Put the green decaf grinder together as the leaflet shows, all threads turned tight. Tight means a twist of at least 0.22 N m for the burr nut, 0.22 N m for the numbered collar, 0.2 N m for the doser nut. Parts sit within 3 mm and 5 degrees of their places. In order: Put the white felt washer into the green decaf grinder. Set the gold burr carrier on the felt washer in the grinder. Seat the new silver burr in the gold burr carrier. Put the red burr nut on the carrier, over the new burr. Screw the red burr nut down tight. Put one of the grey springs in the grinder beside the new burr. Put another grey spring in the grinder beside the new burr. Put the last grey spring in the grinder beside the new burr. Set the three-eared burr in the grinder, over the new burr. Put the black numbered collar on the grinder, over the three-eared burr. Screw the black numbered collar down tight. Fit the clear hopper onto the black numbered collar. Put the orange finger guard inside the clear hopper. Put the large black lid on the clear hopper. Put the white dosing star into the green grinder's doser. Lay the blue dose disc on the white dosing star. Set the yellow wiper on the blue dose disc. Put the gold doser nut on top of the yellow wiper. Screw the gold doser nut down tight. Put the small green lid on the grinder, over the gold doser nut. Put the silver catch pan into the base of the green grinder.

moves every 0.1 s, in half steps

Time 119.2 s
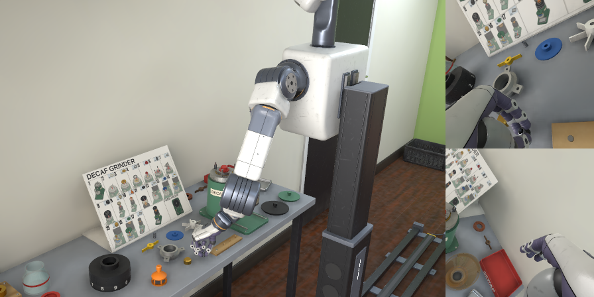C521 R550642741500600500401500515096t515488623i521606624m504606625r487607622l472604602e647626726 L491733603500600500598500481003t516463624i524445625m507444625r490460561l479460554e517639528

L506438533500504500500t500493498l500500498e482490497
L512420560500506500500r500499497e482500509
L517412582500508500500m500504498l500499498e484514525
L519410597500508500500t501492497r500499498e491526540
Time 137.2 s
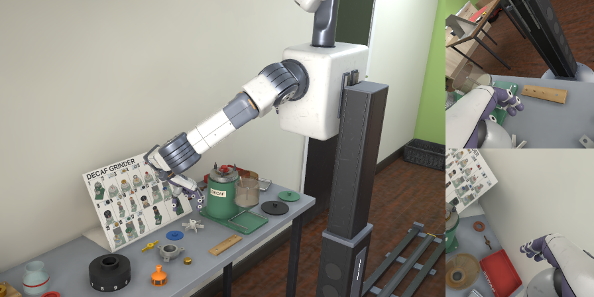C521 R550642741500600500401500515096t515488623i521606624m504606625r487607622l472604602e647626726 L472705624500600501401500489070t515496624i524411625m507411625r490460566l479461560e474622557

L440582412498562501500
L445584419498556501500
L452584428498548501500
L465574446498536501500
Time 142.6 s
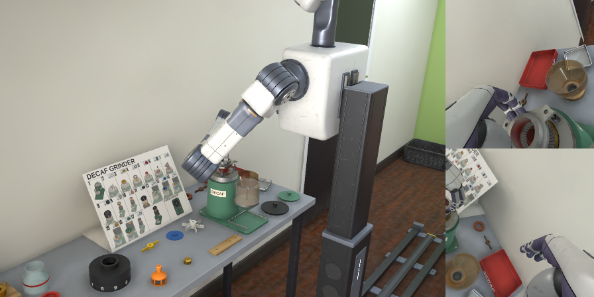C521 R550642741500600500401500515096t515488623i521606624m504606625r487607622l472604602e647626726 L507678688499600500516500401050t514486624i524421625m506420625r490457555l478458551e488641584

hold
L502500499500502497500
L503502500
L501506502
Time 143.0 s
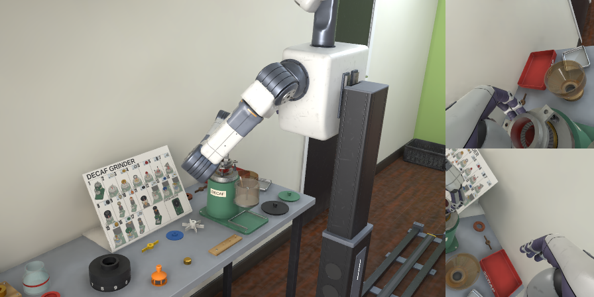C521 R550642741500600500401500515096t515488623i521606624m504606625r487607622l472604602e647626726 L507679688501600500515500401050t514486624i524421625m506420625r490457555l478458551e488641584

L501508502
L500508500
L500508500
L500508500
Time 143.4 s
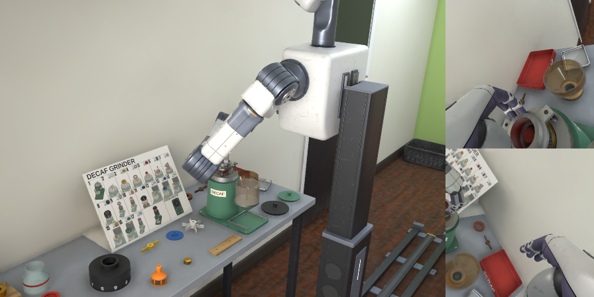C521 R550642741500600500401500515096t515488623i521606624m504606625r487607622l472604602e647626726 L507681688501600500515500401050t514486624i524421625m506420625r490457555l478458551e488642584

L500508500
L500508500
L500506500
L500504500
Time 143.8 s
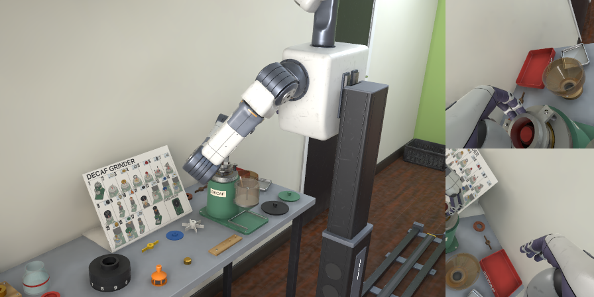C521 R550642741500600500401500515096t515488623i521606624m504606625r487607622l472604602e647626726 L507683688501600500515500401050t514486624i524421625m506420625r490457555l478458551e489642584

L500502500
L500504500
hold
hold
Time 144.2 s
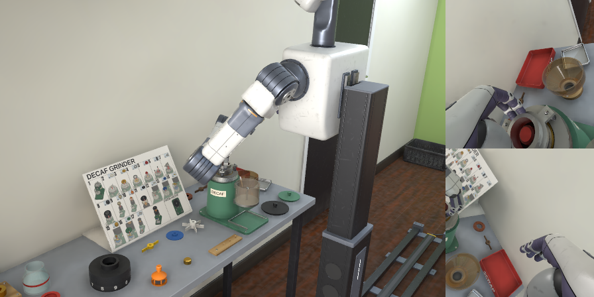C521 R550642741500600500401500515096t515488623i521606624m504606625r487607622l472604602e647626726 L507683688500600500515500401051t514486624i524421625m506420625r490457555l478458551e489642583

hold
L500502500t501488499i499506500m500506499
Lt500499500i500500501m500501500
Lt500502500i500498500m500498500
Lt500504500i500496500m500496500
Lt500508500i500492499m500492500r500501502l500501501
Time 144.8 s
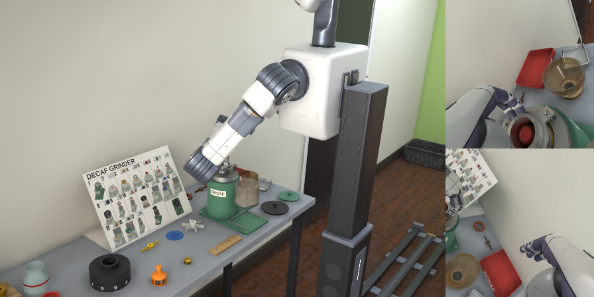C521 R550642741500600500401500515096t515488623i521606624m504606625r487607622l472604602e647626726 L507683688500600500515500401056t514489624i524418626m506419625r490457555l478458551e489642583

Lt501506500i500494500m500491500r500502506l501502505
Lt501503500m500491500r500501504l500501504
Lm500498500r500503504l501502504
Lm500502500r500501505l500501504
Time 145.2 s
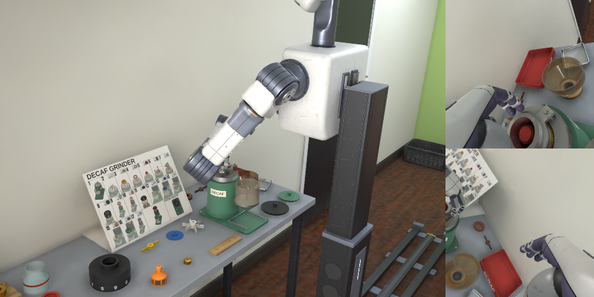C521 R550642741500600500401500515096t515488623i521606624m504606625r487607622l472604602e647626726 L507683688501600500515500401068t514495624i524412626m506410625r490460561l478461555e489642584

Lt501499500l501501504
hold
Lr500500502
L500490500t501504500i500496500m500496500l500500501
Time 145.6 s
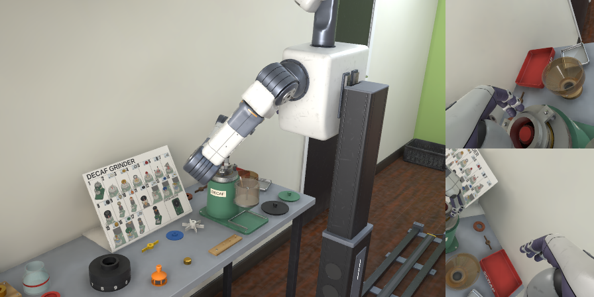C521 R550642741500600500401500515096t515488623i521606624m504606625r487607622l472604602e647626726 L507683688501600500515500401067t515494624i524412626m506412625r490460565l479461559e489642584

L500472500
L493462491500498500500t500503500
L478466472500494500500
L458482444500488500500
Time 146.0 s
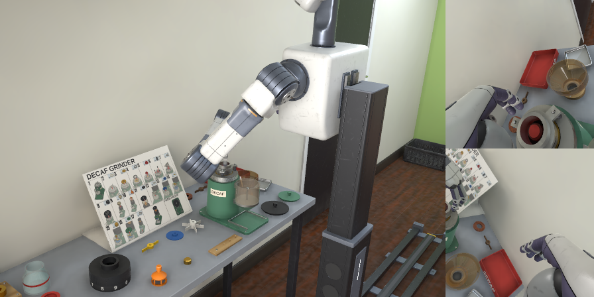C521 R550642741500600500401500515096t515488623i521606624m504606625r487607622l472604602e647626726 L505677685500600500517500401074t515497624i524408626m506408625r490460566l479461560e487641582

L435498416500482500500
L420508397500476500500t500496500i500504500m500504500
L416516388499474498500
L417520390499472498500t500498500i500499500m500501500
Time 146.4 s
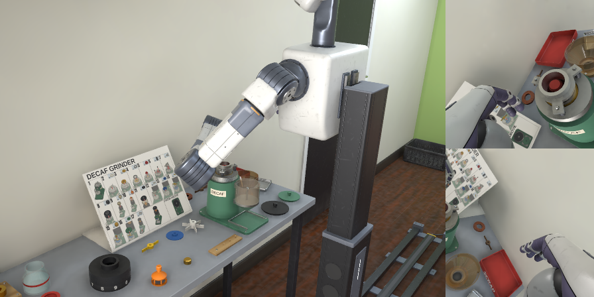C521 R550642741500600500401500515096t515488623i521606624m504606625r487607622l472604602e647626726 L490679665501600500532500405068t516494624i524412626m506412625r490460566l479461560e485637562

L417524393500468500500t500493500i499502500m500503500r500500499l500500499
L417526393498466501500t500494500m500502500e503452398
L415526391498466501500t500499500i500501500m501500500
L414528389500464500500t499506500i500497500m500496500r500500501l501500501
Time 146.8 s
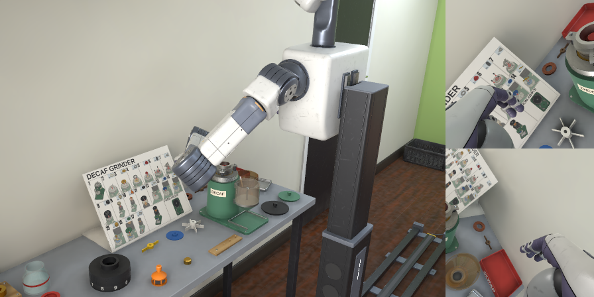C521 R550642741500600500401500515096t515488623i521606624m504606625r487607622l472604602e647626726 L473683644501600500553500415063t516491624i523412626m506412625r490460565l478461559e486628542

L414530389500464500500t499508500
L415532391500462500500i500497500
L417532393498462501500t500503500
L418532394498462501500
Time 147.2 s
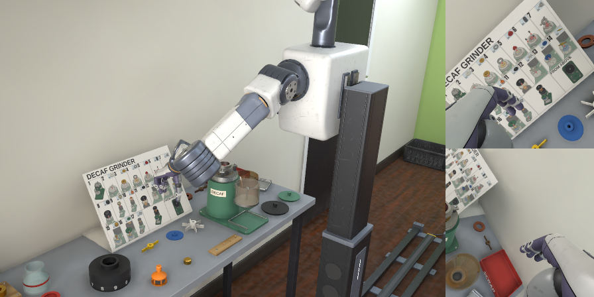C521 R550642741500600500401500515096t515488623i521606624m504606625r487607622l472604602e647626726 L457690623501600501572500431073t515497624i523409626m506409625r490460566l479461560e488618528

L417534393500462500500
L417536393500464500500e505460468
L417538393500464500500
L417540393498466501500
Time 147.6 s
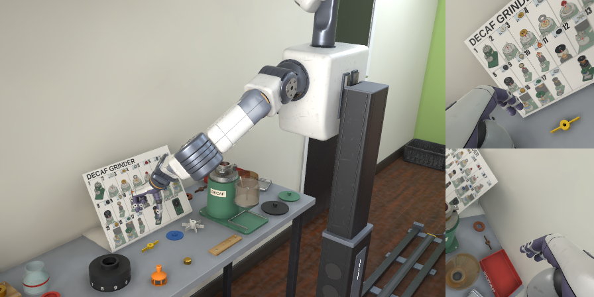C521 R550642741500600500401500515096t515488623i521606624m504606625r487607622l472604602e647626726 L443696604501600501585500448074t515498624i523409626m506409625r490460566l479461560e490610521

L417542393498466501500
L419544396500468500500
L420548397500470500500
L424550402498474501500
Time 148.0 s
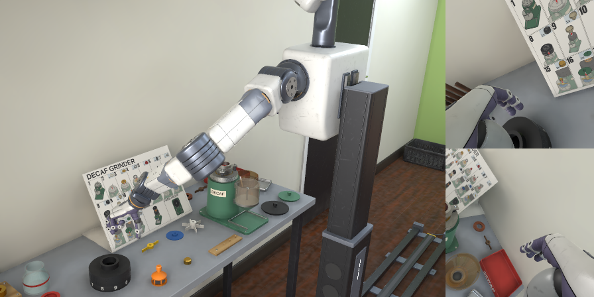C521 R550642741500600500401500515096t515488623i521606624m504606625r487607622l472604602e647626726 L425706581501600501595499470074t515498624i523409626m506409625r490460566l479461560e491610520

L432554411498478501500
L448550432498482501500
L466544458500488500500
L484530480
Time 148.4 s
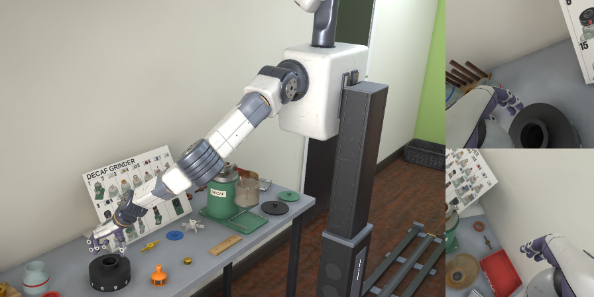C521 R550642741500600500401500515096t515488623i521606624m504606625r487607622l472604602e647626726 L416714569501600501598499480074t515498624i523409626m506409625r490460566l479461560e491615524

L495516494501498502500
hold
hold
hold
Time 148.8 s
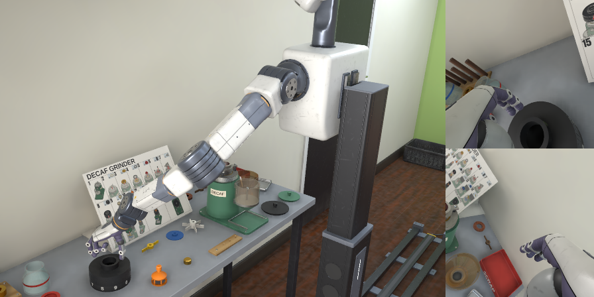C521 R550642741500600500401500515096t515488623i521606624m504606625r487607622l472604602e647626726 L415716569500600501598500481074t515498624i523409626m506409625r490460566l479461560e491617524

L501514502497500500500
L501528502t500495500i500504500m500505500
L501536502497500500500
L500530500t500495500m500505500
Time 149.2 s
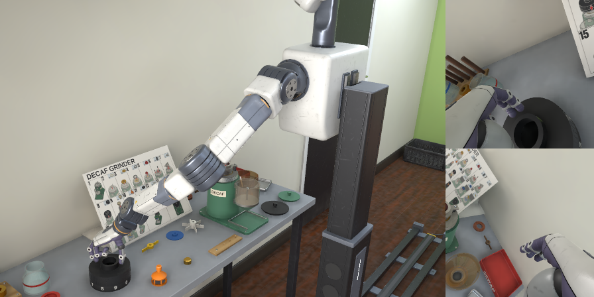C521 R550642741500600500401500515096t515488623i521606624m504606625r487607622l472604602e647626726 L416721569501600500598499481066t515494624i523412626m506413625r490460566l479461560e492620527

L500518500t500495500i500504500m500505500
Lt500495500m500505500
Lt500496500i500504500m500505500
Lt500496500i500504500m500505500
Lt500501500i500504500m501500500
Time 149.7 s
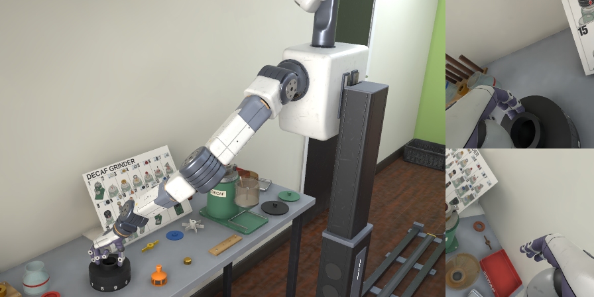C521 R550642741500600500401500515096t515488623i521606624m504606625r487607622l472604602e647626726 L415723569500600500598500481057t515490624i523418626m506418625r490460566l479461560e492622528

Lt500501500i500504500
Li500500499m500499500
Lt500489499i500504499m500506499r500500499l500500499
Lt501477497i499509499m499511498r500500497l500500497
Lt502470495i499514499m500515497
Lr500500497l501500497
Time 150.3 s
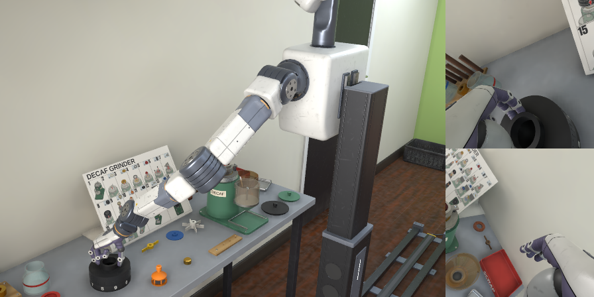C521 R550642741500600500401500515096t515488623i521606624m504606625r487607622l472604602e647626726 L416723569500600499598500481053t515487624i524419625m506420625r490460564l479461557e492622528

L500498500t502470494i499516498m500516496r500500497l501499497
L500490500r500500497
L501478502r500500497l500500498e494480489
L508456514r500500497l500500498e495466478
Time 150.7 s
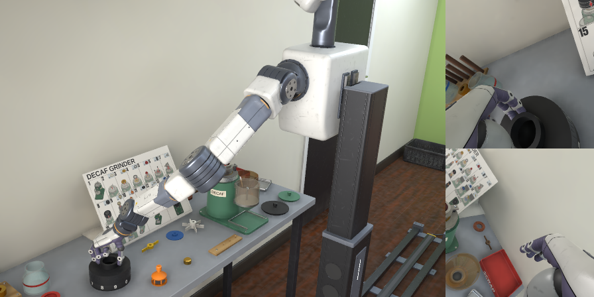C521 R550642741500600500401500515096t515488623i521606624m504606625r487607622l472604602e647626726 L416722569500600499598499481052t515487624i524420625m506420625r490460561l479460555e492621527

L523438532500502500500
L542424556
L559420573500504500500r500499498l500499498
L568422589500504500500
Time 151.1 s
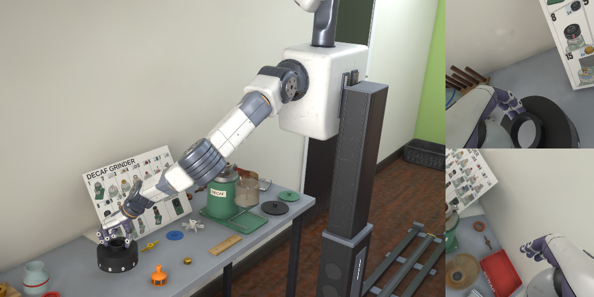C521 R550642741500600500401500515096t515488623i521606624m504606625r487607622l472604602e647626726 L421710576500600499598500480052t515487624i524420625m506420625r490460558l479460553e492613521

L572428593500504500500
L573434595500504500500r499499499l500499499
L575438596502504499500e495508509
L576440598502504499500
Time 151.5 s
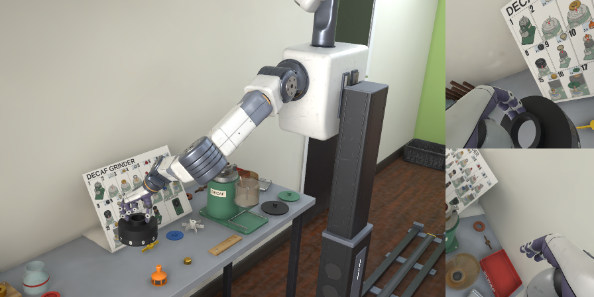C521 R550642741500600500401500515096t515488623i521606624m504606625r487607622l472604602e647626726 L437695596500600499597500477052t515487624i524420625m506420625r490459556l478459551e492613521

L574442599500506500500r500498499
L576446598499506498500
L577448600499506498500
L578450601
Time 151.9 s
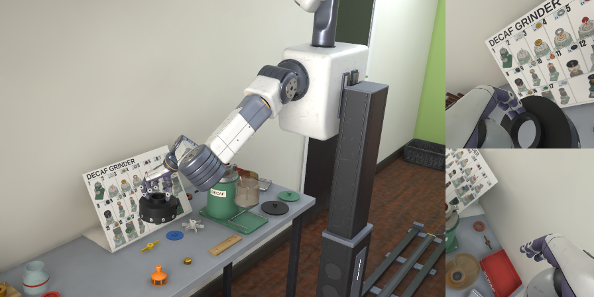C521 R550642741500600500401500515096t515488623i521606624m504606625r487607622l472604602e647626726 L452684615500600499597500474052t515487624i524420625m506420625r490457556l478459551e492622528

L576452601500506500500e497568577
L577452602e496566588
L576454601500506500500e496562598
L580456603e502562611
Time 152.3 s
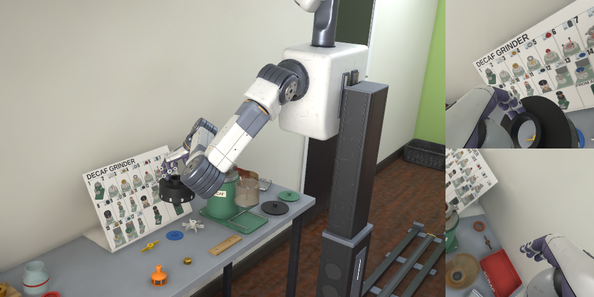C521 R550642741500600500401500515096t515488623i521606624m504606625r487607622l472604602e647626726 L466675635499600499596500471052t515487624i524420625m506420625r490457556l478459551e492635545

L581458604502506499500e504556620
L581458604e509548626
L580460603499506498500e513538631
L580464603e518528634
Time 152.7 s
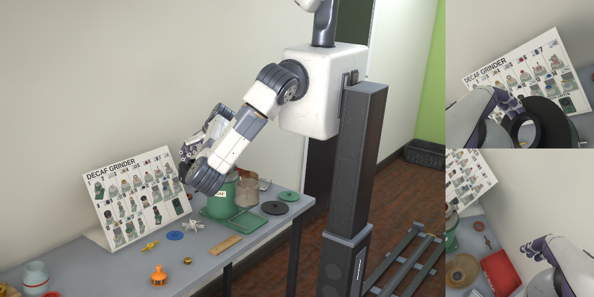C521 R550642741500600500401500515096t515488623i521606624m504606625r487607622l472604602e647626726 L482666655500600500595500468052t515487624i524420625m506420625r490457556l478459551e493645569

L580468603500504500500e522520633
L581472604500504500500e531512631
L581476604500504500500t503470494i498515498e536504625
L573486595e538498608
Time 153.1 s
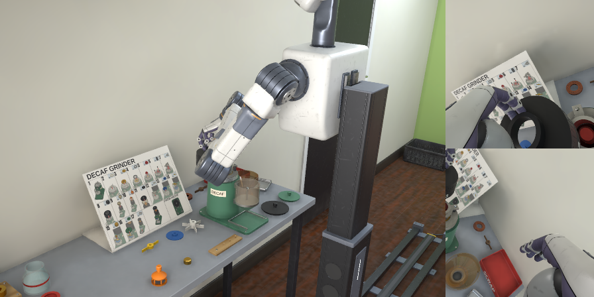C521 R550642741500600500401500515096t515488623i521606624m504606625r487607622l472604602e647626726 L496661673500600499594500466052t515487624i524420625m506420625r490457556l478459551e499647595

L562500581502502499500
L540514553502502499500
L521522527
L505518506
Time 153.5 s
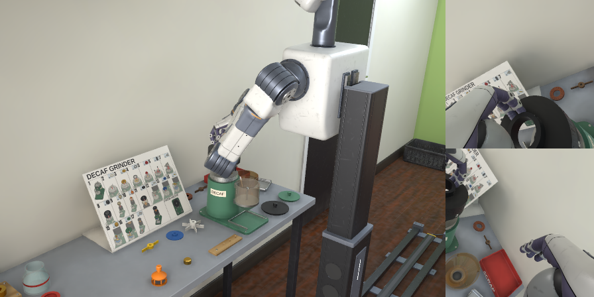C521 R550642741500600500401500515096t515488623i521606624m504606625r487607622l472604602e647626726 L507663688500600499593500465052t516487625i524420625m506421625r490457556l478459551e505647606

hold
hold
L500500500
hold
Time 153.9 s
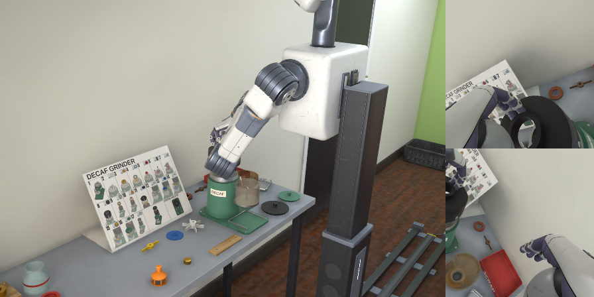C521 R550642741500600500401500515096t515488623i521606624m504606625r487607622l472604602e647626726 L507664687500600500593500464052t516487625i524420625m506421625r490457556l478459551e505648606

hold
L502500499
L502504499
L500508500
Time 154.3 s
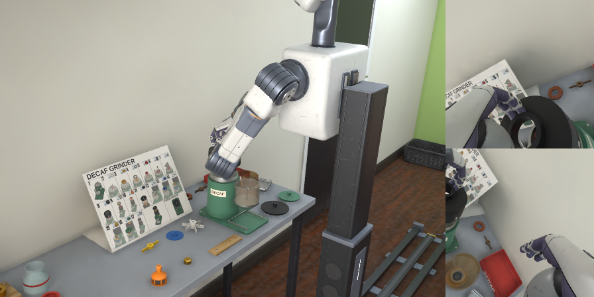C521 R550642741500600500401500515096t515488623i521606624m504606625r487607622l472604602e647626726 L507665687500600500593500464052t516487625i524420625m506421625r490457556l478459551e505648606

L500510500
L500510500
L500510500
L500512500
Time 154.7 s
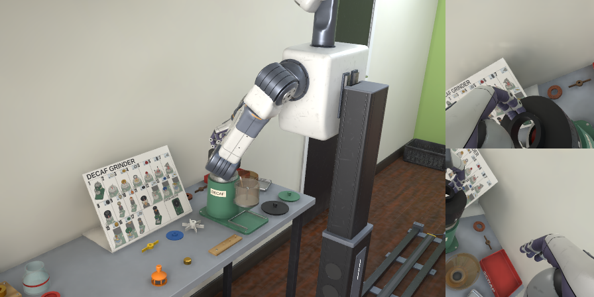C521 R550642741500600500401500515096t515488623i521606624m504606625r487607622l472604602e647626726 L507667688500600500593500464052t516487625i524420625m506420625r490457556l478459551e506648605

L500512500
L500512500
L500510500
L502510499
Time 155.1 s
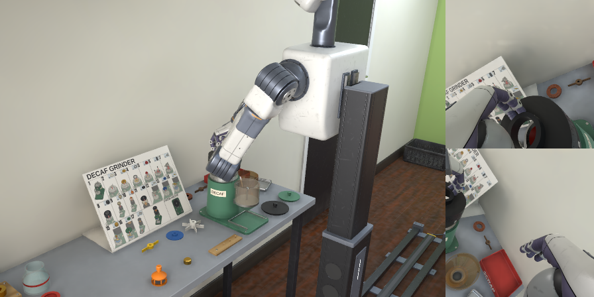C521 R550642741500600500401500515096t515488623i521606624m504606625r487607622l472604602e647626726 L507669688500600500593500464052t516487625i524420625m506420625r490457556l478459551e506649604

L502510499
L500512500
L500512500
L500510500
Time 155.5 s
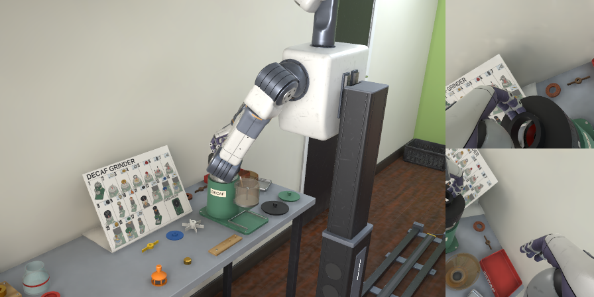C521 R550642741500600500401500515096t515488623i521606624m504606625r487607622l472604602e647626726 L507672687500600500593500464052t516487625i524420625m506421625r490457556l478459551e507649603

L500510500
L500510500
L500512500
L500512500
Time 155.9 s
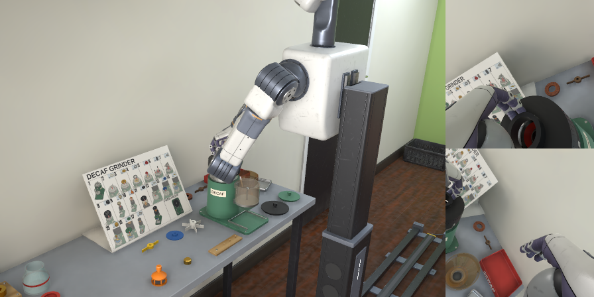C521 R550642741500600500401500515096t515488623i521606624m504606625r487607622l472604602e647626726 L507674687500600500593500464052t516487625i524420625m506420625r490457556l478459551e507650602

L500512500
L500510500
L500508500e495498497
L500506500
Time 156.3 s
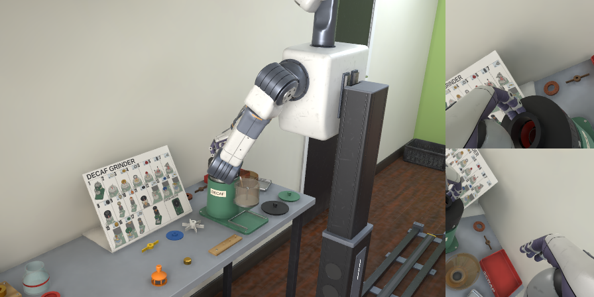C521 R550642741500600500401500515096t515488623i521606624m504606625r487607622l472604602e647626726 L507676688500600500593500464052t516487625i524420625m506420625r490457556l478459551e507650601

L500504500
L502504499
Lt501470494i497515498m500514497
hold
hold
